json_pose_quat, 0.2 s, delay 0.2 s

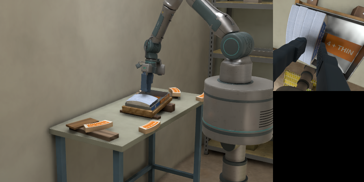R 535 132 129, -6 19 -98, 32 -93 -20, 28. Camera -1168 1606 704, 75 -61 -25, -63 -77 1
{"arm": {"position": [0.535, 0.132, 0.129], "rotation": [0.099, -0.981, -0.164, 0.014], "gripper": 0.028}}

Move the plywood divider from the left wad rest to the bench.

{"arm": {"position": [0.528, 0.189, 0.144], "rotation": [0.099, -0.993, -0.038, 0.045]}}
